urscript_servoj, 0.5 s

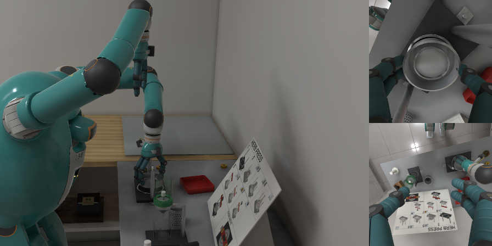R joints 125 56 -57 96 125 -115 -9, 357 -107 1261, 0 0 -100, 0 100 0, 71, tips 0 -45 146, 12 43 147, -12 43 147. L joints 93 52 -87 116 -95 73 129, 386 97 859, -2 -2 -100, 71 70 -3, 84, tips 0 54 145, 12 -48 147, -12 -48 147. Torso joints 467. Base. Camera 528 -1605 1655, -1 95 -32, 100 3 5
servoj([2.1804, 0.9850, -0.9945, 1.6839, 2.1780, -2.0153, -0.1609]) # right
rq_move(112) # right
set_thumb([0.000, -0.045, 0.146]) # right
set_index([0.012, 0.043, 0.147]) # right
set_middle([-0.012, 0.043, 0.147]) # right
servoj([1.6147, 0.9001, -1.5201, 2.0166, -1.6586, 1.2806, 2.2437]) # left
rq_move(85) # left
set_thumb([0.000, 0.054, 0.145]) # left
set_index([0.012, -0.048, 0.147]) # left
set_middle([-0.012, -0.048, 0.147]) # left
set_torso([0.467])
set_base([0.000, 0.000, 0.0000])

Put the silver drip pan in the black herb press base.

servoj([2.1810, 0.9844, -0.9947, 1.6840, 2.1783, -2.0150, -0.1600]) # right
set_thumb([0.000, -0.044, 0.146]) # right
set_index([0.012, 0.044, 0.147]) # right
set_middle([-0.012, 0.044, 0.147]) # right
servoj([1.6089, 0.8702, -1.5394, 2.0101, -1.6941, 1.2909, 2.2733]) # left
rq_move(115) # left
set_thumb([0.000, 0.031, 0.144]) # left
set_index([0.012, -0.030, 0.145]) # left
set_middle([-0.012, -0.031, 0.145]) # left
